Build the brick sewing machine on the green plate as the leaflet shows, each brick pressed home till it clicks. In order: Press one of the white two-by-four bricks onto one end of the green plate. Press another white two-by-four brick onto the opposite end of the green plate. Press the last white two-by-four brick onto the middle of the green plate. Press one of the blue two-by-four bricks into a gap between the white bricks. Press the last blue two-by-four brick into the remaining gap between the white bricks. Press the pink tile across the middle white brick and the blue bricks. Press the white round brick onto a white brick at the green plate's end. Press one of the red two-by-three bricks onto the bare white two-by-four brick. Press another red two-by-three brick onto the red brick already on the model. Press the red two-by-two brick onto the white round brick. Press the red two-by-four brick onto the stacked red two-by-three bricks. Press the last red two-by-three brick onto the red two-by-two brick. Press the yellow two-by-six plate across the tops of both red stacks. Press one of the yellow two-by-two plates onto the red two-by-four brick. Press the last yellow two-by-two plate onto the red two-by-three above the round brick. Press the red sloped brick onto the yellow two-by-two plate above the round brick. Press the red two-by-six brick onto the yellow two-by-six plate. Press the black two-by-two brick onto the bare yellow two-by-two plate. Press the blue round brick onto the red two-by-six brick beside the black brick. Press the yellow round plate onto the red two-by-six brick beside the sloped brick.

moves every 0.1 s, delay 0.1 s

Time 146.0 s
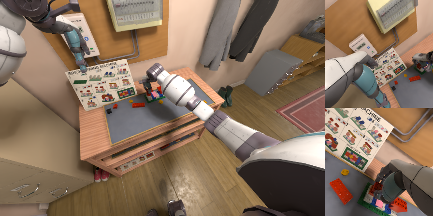C552 R473660419499600500457500590025t522537653i534582654m509582654e570629322 L418567364500600499532499405119t522514652i530370654m506370654e355570270

R501504500
R500504500
R500503500
R500502500
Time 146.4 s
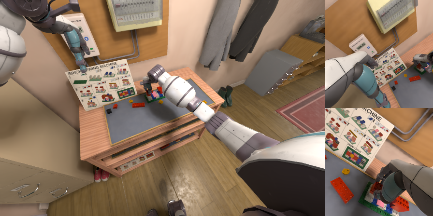C552 R473661419499600500456499590025t522537653i534583655m509582654e570629321 L418567364500600499532499405119t522514652i530370654m506370654e355570270

R500502501
R500504500
R499506500
R500511500
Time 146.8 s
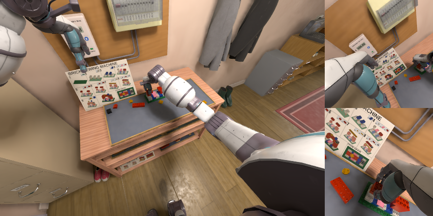C551 R473662420499600500456499590025t522537653i534582654m510582654e570630321 L418567364500600499532499405119t522514652i530370654m506370654e355570270

R500515500
R500516500t503534488
R500518500
hold
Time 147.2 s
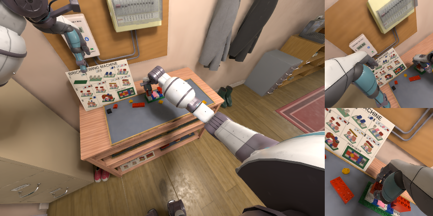C551 R472663421498600501456498590025t522536653i534582654m509581654e569630322 L418567365500600499532499405119t522514652i530370654m506370654e355570271

hold
hold
hold
R500509500t502518495i499492498m499492497
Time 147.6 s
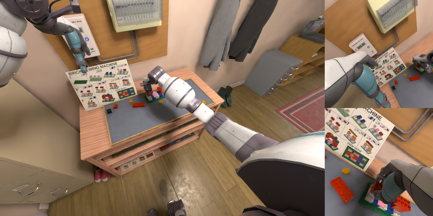C551 R472663420498600501457498590025t521536653i534582654m509581653e569630322 L418567365500600499532499405119t522514652i530370654m506370654e355570271

R500502500t500499500i500499500m500499500
R500501500i499500500m500499500
R500501500i500501500m501500500
Rt500501500m500501500
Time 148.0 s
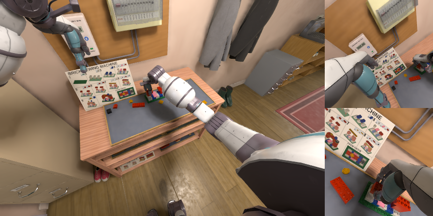C552 R473662419499600500456500590029t521534653i533583654m509582654e570630320 L418567364500600499532499405119t522514652i530370654m506370654e356570270

R500497499t500500499i500501500
R500492500t500496500i500504500m500505500
R500486501t500494500i500505500m500506500
R500486501t500494501i500504500
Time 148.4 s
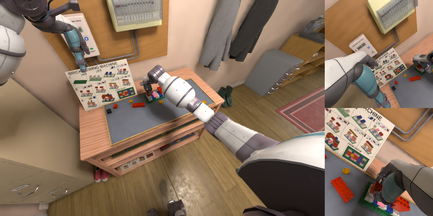C551 R473660419499600500456499590034t521532653i534586655m510586654e570629321 L418566364500600499532499405119t522514652i530370654m506370654e355569270

R500489499t500497500i500501500m499501500
R500494499i500499500
hold
hold
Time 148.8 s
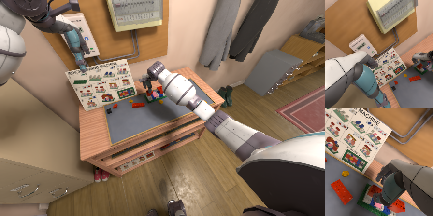C551 R473656419499600500456499590040t521527653i534588655m509589654e570628322 L418567364500600499532499405119t522514652i530370654m506370654e355570270

hold
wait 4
R500502500t500499501i500502501m500499500
Rt500491502i498513502m499489495
Rt500476502i494526502m498474475
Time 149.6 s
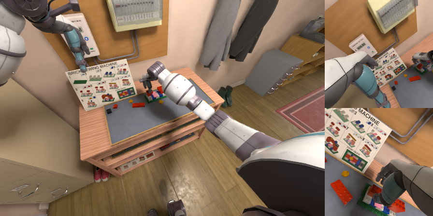C552 R473656419499600500456500590046t521522654i533596656m508581651e570628322 L418567364500600499532499405119t522514652i530370654m506370654e355570270

Rt500467500i493530500m499468451
Rt501473498i491525497m501479452
Rt501481497i493516496
Rm501500486
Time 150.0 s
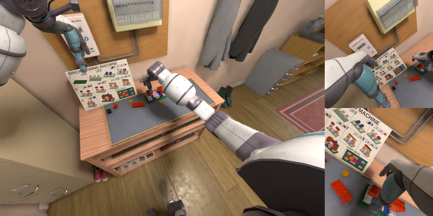C552 R473656419499600500456499590081t522489653i523627654m508554598e570628322 L418567364500600499532499405119t522514652i530370654m506370654e355570270

hold
hold
hold
R501493500t499506501i499492502
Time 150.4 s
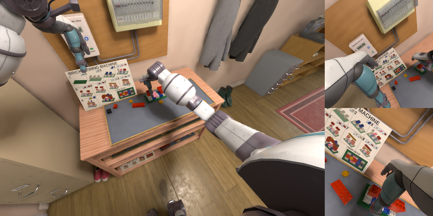C552 R473656419499600500456500590085t522486652i522629653m509555593e570628322 L418567364500600499532499405119t522514652i530370654m506370654e355570270

R504485499t500509501i500488502
R512478499500498500500t500511501i500487501
R521479497500497500500t500511500i500489500
R531486497500496500500t500511500i500490500
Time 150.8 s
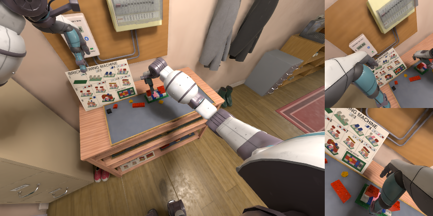C552 R479647418499600500454499589063t522501653i521613654m509555593e574626323 L418567364500600499532499405119t522514652i530370654m506370654e355570270

R537496496500496500500t500511500i500490500
R539504496500495500500t500510500i500489494e537496491
R538508496499495500500t500510495i501489488
R538510496499496500500t501511487i502490483
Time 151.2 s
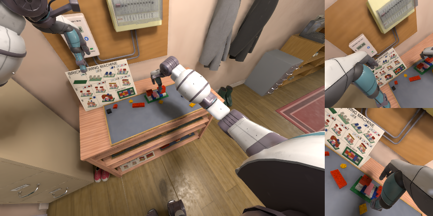C552 R493648417499600501448499586044t522512652i522598648m509555593e589625319 L418567364500600499532499405119t522514652i530370654m506370654e355570270

R537511495499496500500t502510484i503492487
R537512495500496500500t502507486i502497493
R538511496500496500500t501504492i501498498
R538512496499495500500t500503497i500499499
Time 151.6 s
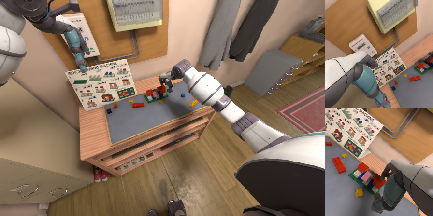C552 R512654415499600500443499582028t524524634i525591635m509555593e603623313 L418567364500600499532499405119t522514652i530370654m506370654e355570270

R538512497499495500500t500508497i501493498m500500497
R537512496500496499500t500501499i500499500m500500499
R537512496500496500500t500501500i500498499
R537511496500496500500t500498501i499503501m500500501
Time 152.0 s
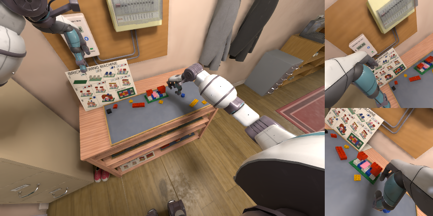C552 R526658413499600500438499578024t524527633i525588635m509555592e615620307 L418567364500600499532499405119t522514652i530370654m506370654e355570270

R538512496499496500500t500499500m500500501
R537512496499496500500
R537512496500495500500
R538512496500495500500
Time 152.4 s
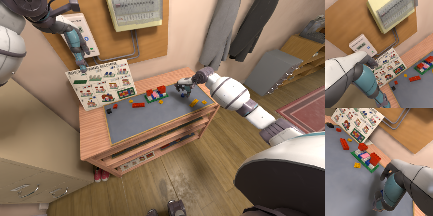C552 R544664411499600500432499573025t524526633i525590635m509554593e626616301 L418567364500600499532499405119t522514652i530370654m506370654e355570270

R538512496500496500500
R537514495499496499500
R536515496499496499500
R533517497500496500500
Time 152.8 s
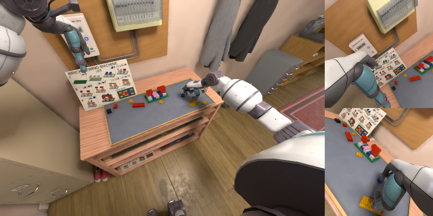C551 R559669409500600500428500569025t524526633i525590635m509554593e634611295 L418567364500600499532499405119t522514652i530370654m506370654e355570270

R528520496500497500500
R519518498500498500500
R509515499
R502510500
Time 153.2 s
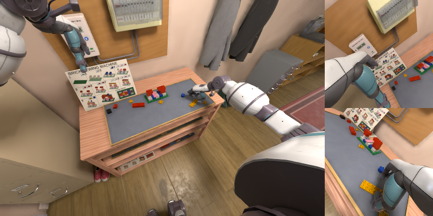C552 R566677408499600500426500567025t524526633i525590635m509554593e636611292 L418567364500600499532499405119t522514652i530370654m506370654e355570270

hold
hold
hold
hold
hold
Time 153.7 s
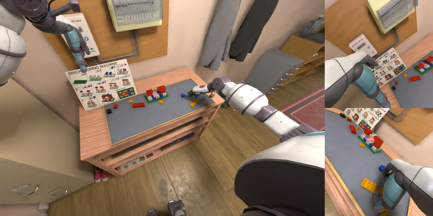C552 R566677408500600500426500567025t524526633i525590635m509554593e636611292 L418567364500600499532499405119t522514652i530370654m506370654e355570270

R500499500
hold
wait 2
R501505499
R501511499
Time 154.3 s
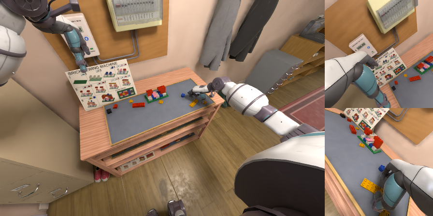C552 R566677408500600500426500567025t524526633i525590635m509554593e636611292 L418567364500600499532499405119t522514652i530370654m506370654e355570270

R500515499
R500514500
R500512500
R500510500
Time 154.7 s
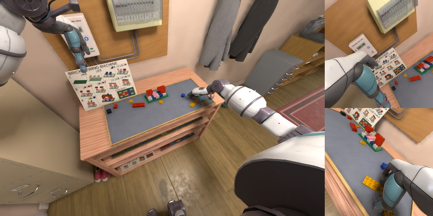C552 R566683408500600500426500567025t524526633i525590635m509554593e635613291 L418567364500600499532499405119t522514652i530370654m506370654e355570270

hold
R500503499
hold
hold
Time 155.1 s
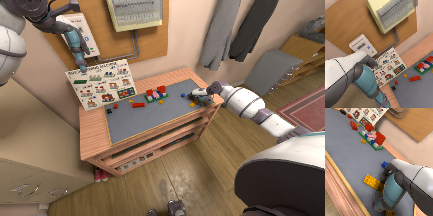C551 R566684408499600500426499567025t524526633i525590634m509554593e634614291 L418567364500600499532499405119t522514652i530370654m506370654e355570270

R500502499
R500501499t500502500i500499501
Rt500505500i500496501
R500501500
Rt500504500i501495500
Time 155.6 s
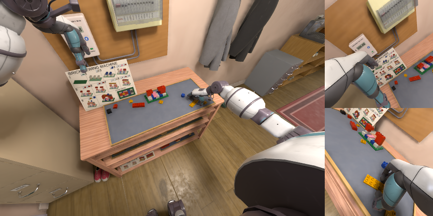C551 R566684408499600500426499567020t524531633i525588635m509554593e634614291 L418567364500600499532499405119t522514652i530370654m506370654e355570270

Ri501495500
Ri501495500
Rt500502500i501495500
Rt500502500i500495500
